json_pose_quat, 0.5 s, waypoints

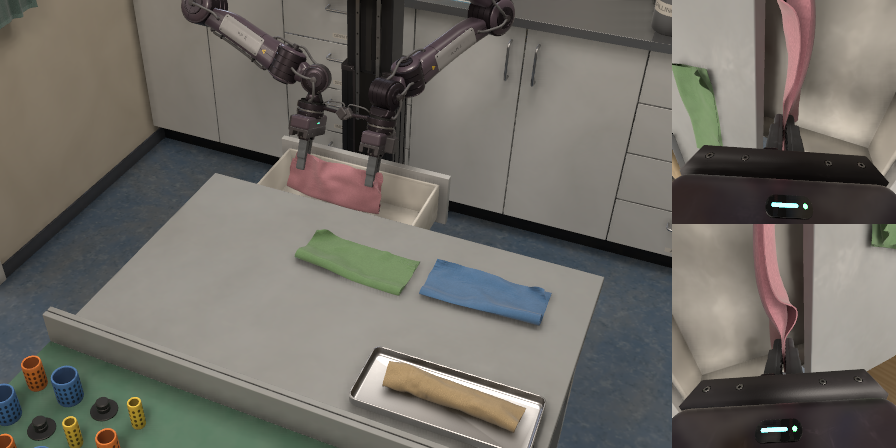R 365 7 875, 42 -1 -91, 91 0 42, 4. L 366 186 874, 43 0 -90, -90 1 -43, 4. Base. Camera 1916 819 2069, -71 -33 -62, -41 91 -1
{"right": {"position": [0.365, 0.007, 0.875], "rotation": [0.155, 0.690, 0.690, 0.151], "gripper": 0.004}, "left": {"position": [0.366, 0.186, 0.874], "rotation": [0.156, -0.688, 0.692, -0.156], "gripper": 0.004}, "base": [0.000, 0.000, 0.000]}

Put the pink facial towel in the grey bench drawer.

{"right": {"position": [0.372, 0.012, 0.768], "rotation": [0.152, 0.692, 0.690, 0.149], "gripper": 0.001}, "left": {"position": [0.370, 0.192, 0.768], "rotation": [0.152, -0.688, 0.693, -0.153], "gripper": 0.000}}
